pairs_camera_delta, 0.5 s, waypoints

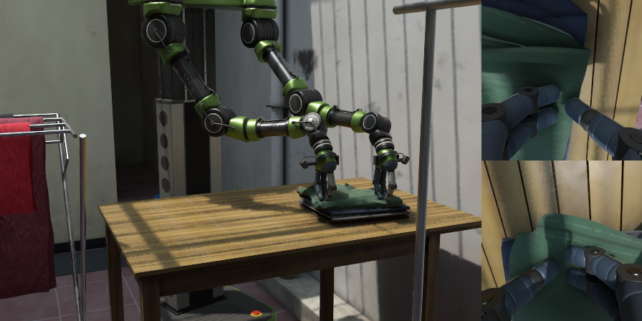R 276 118 1799, 5 99 15, -33 -13 93, 5, tips 0 -11 145, 12 10 147, -12 11 147. L 464 114 1793, 1 99 14, 27 13 -95, 5, tips 0 12 146, 12 -11 146, -12 -11 146. Base. Camera 1328, -1 -98 -18

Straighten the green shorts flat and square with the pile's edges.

R: position x=-1 y=+11 z=+2 rotation rx=+0.5 ry=-0.1 rz=+0.1 grip=+1 thumb thumb_x=+0 thumb_y=+0 thumb_z=+0 index index_x=+0 index_y=+0 index_z=+0 middle middle_x=+0 middle_y=+0 middle_z=+0 | L: position x=+0 y=+10 z=+2 rotation rx=+0.3 ry=+0.0 rz=-0.3 grip=-1 thumb thumb_x=+0 thumb_y=+0 thumb_z=+0 index index_x=+0 index_y=+0 index_z=+0 middle middle_x=+0 middle_y=+0 middle_z=+0 | base forward=+0 left=+0 turn_left=+0.0
